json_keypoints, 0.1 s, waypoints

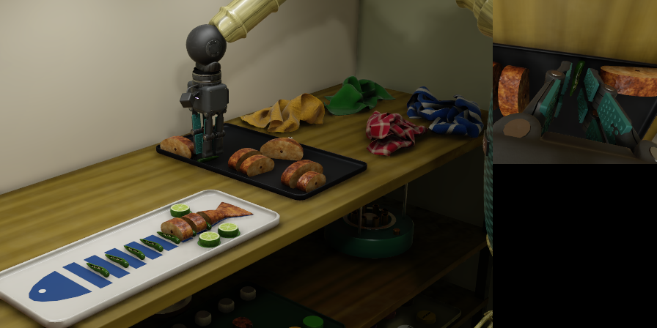R 762 -326 41, -1 1 -100, 76 -64 -1, 21. Base. Camera 353 1331 656, 18 -92 -36, -98 -19 0
{"arm": {"points": [762.2, -327.1, 160.9, 746.0, -313.2, 41.1, 777.1, -339.4, 40.7]}, "base": [0.0, 0.0, 0.000]}

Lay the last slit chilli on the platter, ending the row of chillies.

{"arm": {"points": [762.6, -327.5, 151.9, 746.6, -313.3, 32.0, 777.7, -339.6, 31.7]}}
